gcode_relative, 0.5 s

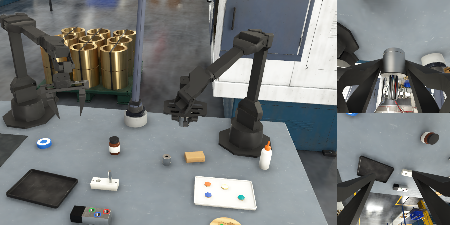R 326 -134 198, 24 15 -96, -41 91 4, 66. L 150 229 127, -63 -8 -77, 12 -99 0, 39. Camera 1200 336 724, -87 -14 -48, -17 98 3

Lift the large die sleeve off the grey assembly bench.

T1 G91 G1 X-3.6 Y-11.4 Z-2.9 A4.6 B-10.9 C16.3 S66.0
T2 G91 G1 X53.1 Y-87.5 Z11.0 A0.3 B0.8 C20.2 S29.1
